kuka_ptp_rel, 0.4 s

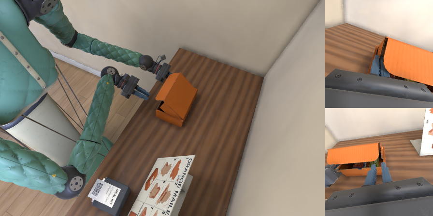R joints 38 -4 -100 106 -30 -104 83, 436 337 1008, 91 13 -40, 17 -98 5, 16. L joints -34 23 21 120 32 -16 2, 519 548 964, 96 8 -26, 10 -99 7, 2. Torso joints 924. Base. Camera 748 -140 1801, -22 48 -85, 88 46 3

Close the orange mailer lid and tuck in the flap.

R: PTP_REL {A1 5.63, A2 1.48, A3 6.62, A4 7.12, A5 27.29, A6 6.08, A7 -21.66}
R: GRIP(29.7)
L: PTP_REL {A1 -0.11, A2 0.12, A3 0.08, A4 0.02, A5 0.13, A6 0.07, A7 0.08}
L: GRIP(0.0)
SET_torso({t1 -0.9})
